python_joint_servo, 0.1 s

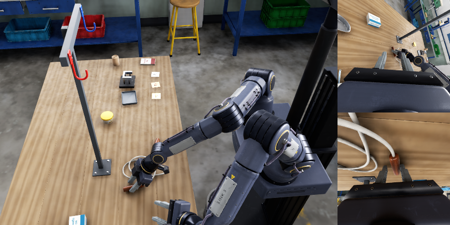R joints -52 97 -57 66 75 21 157, 647 82 817, 56 9 -82, -16 99 0, 36. L joints 7 35 -40 97 -102 -68 95, 542 332 1040, 62 -61 -50, -21 -74 64, 41. Torso joints 580. Base. Camera 543 823 1953, -6 -72 -69, -100 8 0
right.servo_j([-0.913, 1.692, -0.995, 1.160, 1.301, 0.363, 2.743])
right.gripper.move(0.036)
left.servo_j([0.121, 0.606, -0.692, 1.688, -1.780, -1.181, 1.651])
left.gripper.move(0.041)
torso.move(0.580)
base.move(0.000, 0.000, 0.000)

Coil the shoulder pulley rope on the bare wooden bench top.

right.servo_j([-0.928, 1.660, -0.995, 1.192, 1.296, 0.370, 2.731])
